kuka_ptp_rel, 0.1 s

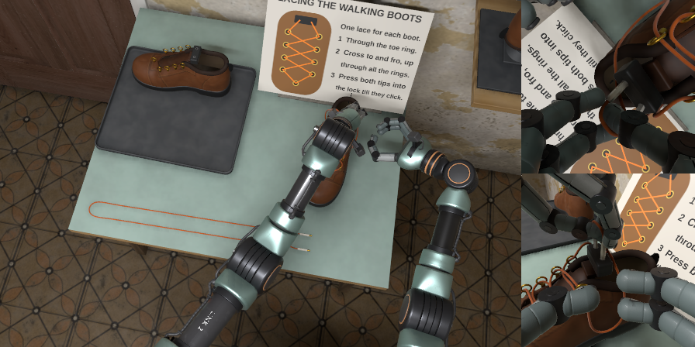R joints 72 0 31 66 -73 15, 790 -38 936, 37 88 -31, 93 -36 9, 12, tips 0 -15 129, 12 14 131, -12 14 131. L joints 75 -19 44 -12 -77 -27, 811 37 943, 68 -7 -73, -54 64 -55, 0, tips 0 3 142, 12 -10 146, -12 4 141. Torso joints 489. Base. Camera 147 57 2144, 35 11 -93, 31 -95 1

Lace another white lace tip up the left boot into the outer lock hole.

R: PTP_REL {A1 0.06, A2 0.00, A3 -0.13, A4 0.01, A5 0.03, A6 -0.06}
R: GRIP(11.2)
L: PTP_REL {A1 0.03, A2 0.01, A3 -0.07, A4 0.02, A5 0.04, A6 0.01}
L: GRIP(13.2)
L: SET_thumb({thumb_x 0.0, thumb_y 2.3, thumb_z 0.5})
